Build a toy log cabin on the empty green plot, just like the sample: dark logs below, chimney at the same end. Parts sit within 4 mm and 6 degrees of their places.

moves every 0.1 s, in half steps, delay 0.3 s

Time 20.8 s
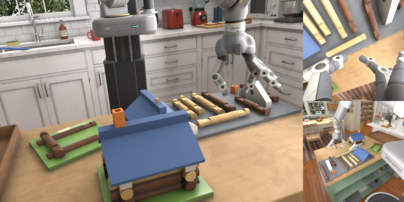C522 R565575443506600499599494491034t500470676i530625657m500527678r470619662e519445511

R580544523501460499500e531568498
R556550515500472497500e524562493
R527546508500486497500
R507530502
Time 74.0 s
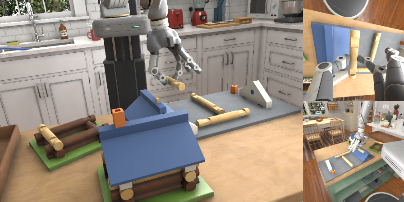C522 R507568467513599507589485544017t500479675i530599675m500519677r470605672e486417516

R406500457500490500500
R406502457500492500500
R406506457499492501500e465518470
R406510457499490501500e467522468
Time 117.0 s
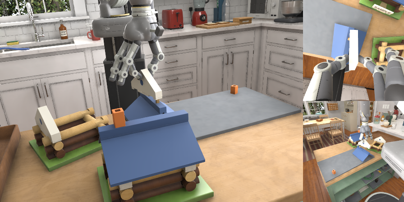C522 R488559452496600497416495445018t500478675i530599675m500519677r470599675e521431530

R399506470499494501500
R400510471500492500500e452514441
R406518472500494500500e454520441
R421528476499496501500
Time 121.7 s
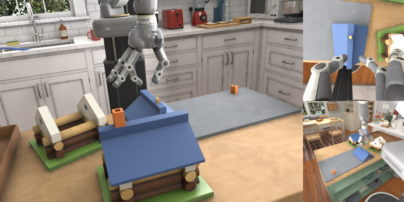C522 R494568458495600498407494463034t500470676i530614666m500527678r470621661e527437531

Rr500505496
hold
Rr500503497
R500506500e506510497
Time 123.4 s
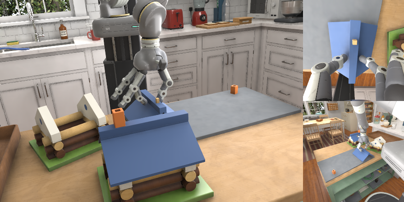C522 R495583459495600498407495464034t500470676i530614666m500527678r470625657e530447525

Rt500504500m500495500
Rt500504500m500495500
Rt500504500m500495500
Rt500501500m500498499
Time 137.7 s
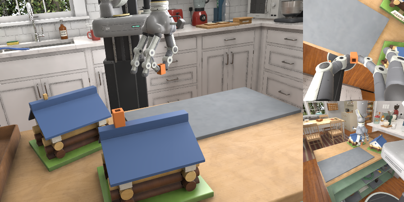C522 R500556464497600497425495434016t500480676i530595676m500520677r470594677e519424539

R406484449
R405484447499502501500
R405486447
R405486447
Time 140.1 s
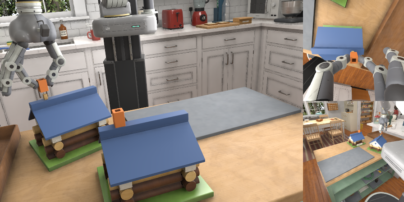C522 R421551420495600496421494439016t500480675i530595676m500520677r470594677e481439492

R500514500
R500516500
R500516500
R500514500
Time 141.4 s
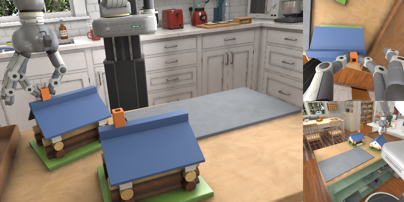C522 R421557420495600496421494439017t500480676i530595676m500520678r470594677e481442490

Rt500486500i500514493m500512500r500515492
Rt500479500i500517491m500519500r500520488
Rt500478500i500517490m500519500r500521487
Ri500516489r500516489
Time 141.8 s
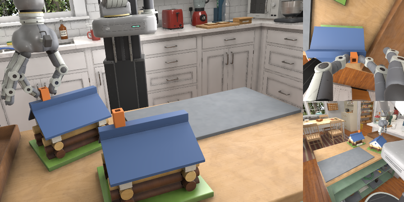C522 R421557420495600496421494439023t500477676i530595676m500524678r470594677e481442490

Ri500514490r500512491
Ri500510492r500507494
Ri500505495
Rr500502498
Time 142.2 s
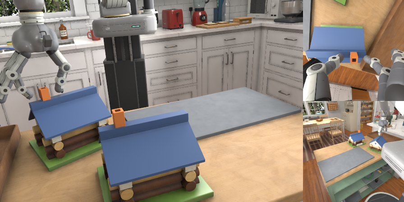C522 R421556420495600496421494439065t500455676i530616664m500544678r470619662e481442490

R500496500i500502498r500505496
R500482500
R500462503r500503497
R503438514
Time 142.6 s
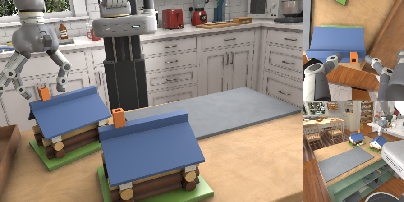C522 R421556420495600496421494439069t500453676i530623658m500545678r470621660e481442490

R507426530e516454540
R516432557e523444556
R521448580e524438568
R521460588
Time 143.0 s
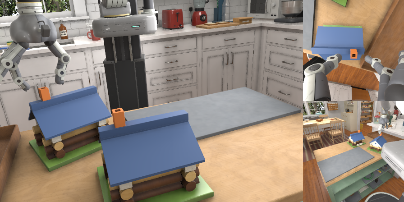C522 R421548422495600496421494439069t500453676i530625656m500545678r470625657e481437493

R520470584
R516482563
R509488541
R502494520
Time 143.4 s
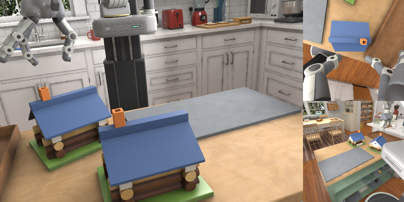C522 R425536437495600495421493439069t500453676i530625656m500545678r470625657e486424508

R503500506
hold
hold
hold
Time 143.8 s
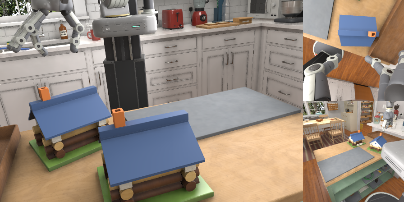C522 R427533447495600495421493439069t500453676i530625656m500545678r470625657e487417517

hold
hold
hold
hold
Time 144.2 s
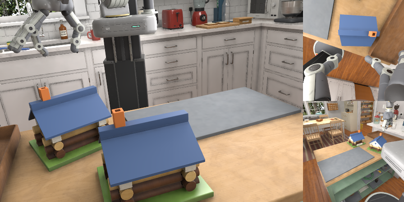C522 R427533447495600496421494439069t500453676i530625656m500545678r470625657e487418516

hold
hold
hold
hold
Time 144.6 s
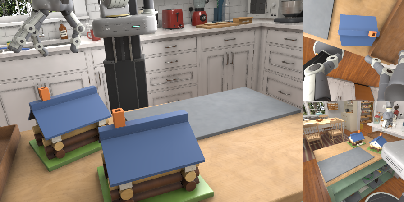C522 R427533447495600496421494439069t500453676i530625656m500545678r470625657e487418516

hold
hold
hold
hold
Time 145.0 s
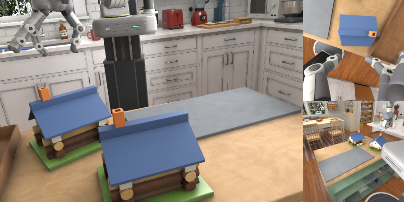C522 R427533447495600496421494439069t500453676i530625656m500545678r470625657e487418516

done
